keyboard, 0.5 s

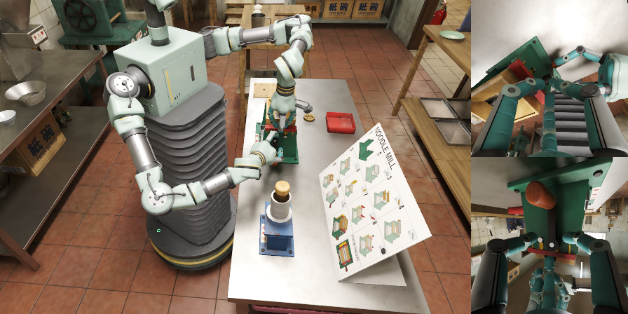R 126 729 831, 46 31 83, -68 -48 55, 48, tips 0 -31 147, 28 17 147, -28 16 147. L 147 655 843, -1 100 5, -10 5 -99, 18, tips 0 17 146, 15 -9 146, -15 -8 147. Base. Camera 853, -2 69 72, 100 3 0

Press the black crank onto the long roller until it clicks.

R> d2 w26 x5 thumb 0 1 0 index -1 -1 0 middle 1 -1 0 L> x1
